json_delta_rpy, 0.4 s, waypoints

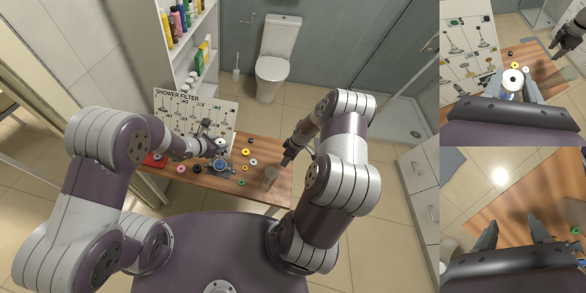R 432 -320 91, 0 0 -100, -77 64 0, 64. L 427 -4 232, 54 -58 -61, -73 -68 0, 42. Base. Head 0 56. Camera 13 -1 820, 56 0 -83, 0 -100 0

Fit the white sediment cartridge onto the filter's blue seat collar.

{"right": {"position": {"x": 0.0, "y": 0.2, "z": -0.1}}, "left": {"position": {"x": 0.1, "y": -0.1, "z": -9.0}, "rotation": {"roll": 0.0, "pitch": -0.1, "yaw": 0.0}, "grip": 0.34}, "head": {"pan": 0.1, "tilt": -0.1}}
